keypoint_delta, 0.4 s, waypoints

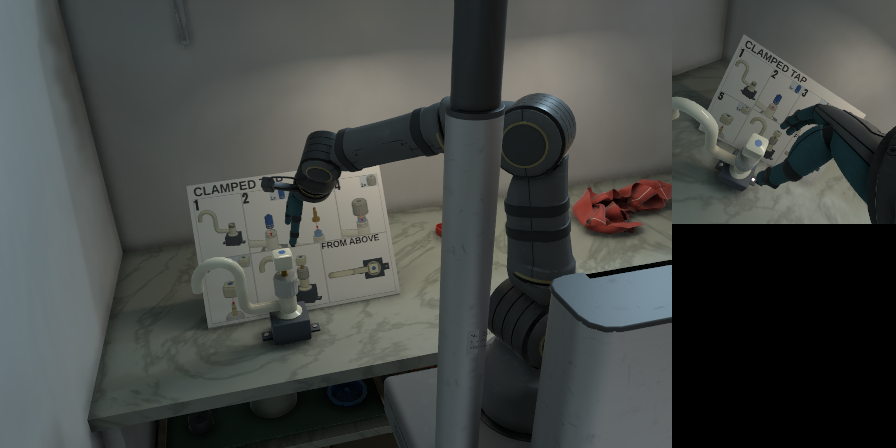R -107 494 941, -26 97 -1, -9 -2 100, 66, tips 13 0 104, 20 78 105, 5 78 105. Base. Camera 742, -3 46 89, 100 6 0

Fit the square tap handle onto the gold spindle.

R536493482466489500478491501t500500500i500500500m500500500 B500500500
